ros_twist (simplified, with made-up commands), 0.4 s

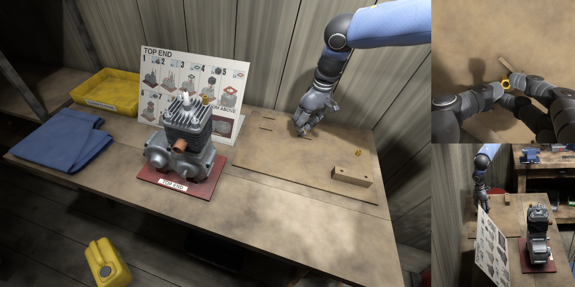R 797 -196 39, -1 0 -100, -54 84 0, 0, tips 0 -11 175, 15 16 178, -15 4 175. Base. Camera 135 12 606, 66 15 -74, 21 -98 0

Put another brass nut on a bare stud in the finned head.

twist: {linear: {x: -0.001, y: 0.002, z: 0.059}, angular: {x: 0.00, y: 0.00, z: 0.00}}
gripper: {position: 0.000}
thumb: {thumb_x: 0.000, thumb_y: 0.000, thumb_z: 0.000}
index: {index_x: 0.000, index_y: -0.005, index_z: -0.003}
middle: {middle_x: 0.000, middle_y: 0.000, middle_z: 0.000}
cmd_vel: {linear: {x: 0.000, y: 0.000}, angular: {z: 0.000}}
